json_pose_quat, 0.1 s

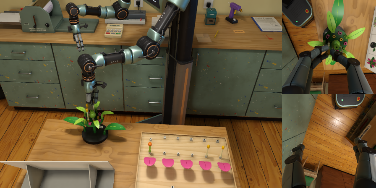R 481 -330 243, 0 0 -100, 0 100 0, 126, tips 0 -75 146, 12 74 147, -12 74 147. L 574 255 219, -2 -3 -100, 62 79 -4, 1, tips 0 10 145, 12 -9 147, -12 -8 147. Base. Camera 822 1311 1111, -35 -70 -62, -90 44 0
{"right": {"position": [0.481, -0.330, 0.243], "rotation": [0.001, 0.000, -1.000, 0.000], "gripper": 0.126, "thumb": [0.000, -0.075, 0.146], "index": [0.012, 0.074, 0.147], "middle": [-0.012, 0.074, 0.147]}, "left": {"position": [0.574, 0.255, 0.219], "rotation": [0.002, -0.326, -0.945, 0.018], "gripper": 0.001, "thumb": [0.000, 0.010, 0.145], "index": [0.012, -0.009, 0.147], "middle": [-0.012, -0.008, 0.147]}, "base": [0.000, 0.000, 0.000]}

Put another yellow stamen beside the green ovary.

{"right": {"position": [0.480, -0.330, 0.243]}, "left": {"position": [0.574, 0.254, 0.214], "gripper": 0.000, "thumb": [0.000, 0.007, 0.144], "index": [0.012, -0.005, 0.145], "middle": [-0.012, -0.004, 0.145]}}
